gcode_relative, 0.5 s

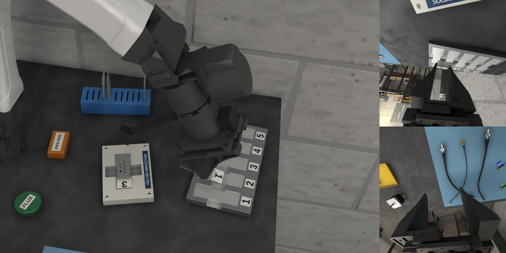R 398 -295 116, -7 -1 -100, 0 100 -1, 75. L 421 285 57, 47 -2 -88, 9 100 3, 26. Camera 443 -246 711, -7 69 -73, 99 15 5

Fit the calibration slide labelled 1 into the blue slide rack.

T2 G91 G1 X-40.3 Y59.8 Z-1.8 A1.7 B34.0 C0.8 S24.7
